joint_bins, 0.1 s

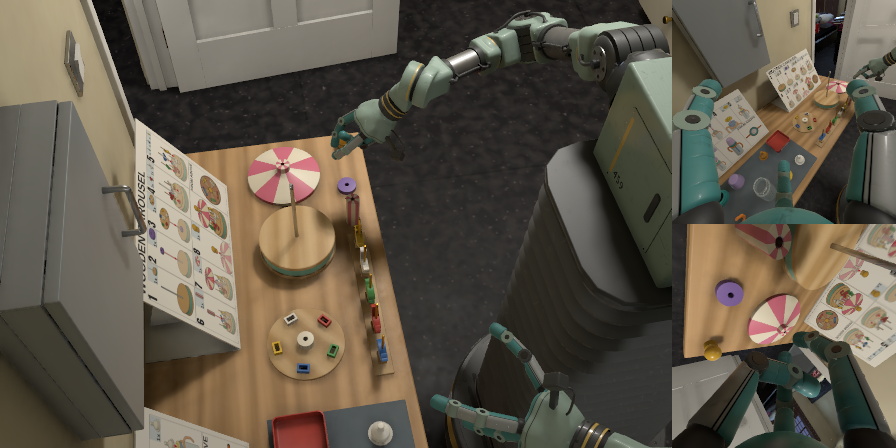R joints -1 55 -9 113 52 -70 53, 484 -435 151, 65 -5 -76, 76 -6 65, 28, tips 0 28 102, 16 11 149, -15 10 149. L joints 10 40 27 138 -118 89 -105, 424 250 451, 67 -70 -25, -61 -71 34, 142, tips 0 82 147, 71 -41 147, -71 -41 147. Torso joints 453. Base. Camera 649 609 1406, -8 -56 -82, -99 17 -2

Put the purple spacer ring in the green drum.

119 123 130 128 117 132 131 50 128 128 128 128 128 128 128 128 128 128 128 128 128 128 128 128 255 128 128 128 128 128 128 128 128 128 128 128 128 128
